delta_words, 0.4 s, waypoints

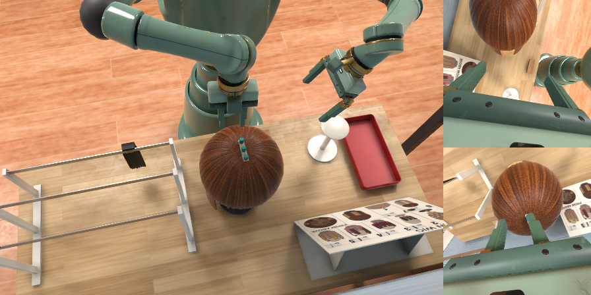R 29 776 443, 1 98 -20, 100 1 9, 40. L 244 762 505, -48 87 -12, -23 0 97, 110. Base. Camera 1205, 0 90 43, 100 0 0

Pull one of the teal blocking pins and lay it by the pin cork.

R left 1 L left 1 B526530487
